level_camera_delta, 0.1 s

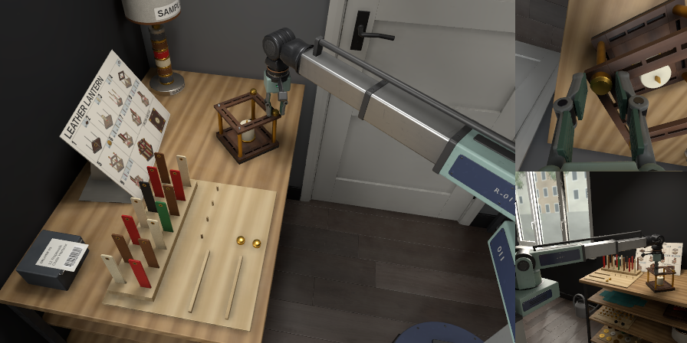R 64 758 958, 0 100 0, -99 0 -16, 31. Base. Camera 917, 1 74 68, 100 -1 0

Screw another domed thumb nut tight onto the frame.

R500500500500459500500 B500500500
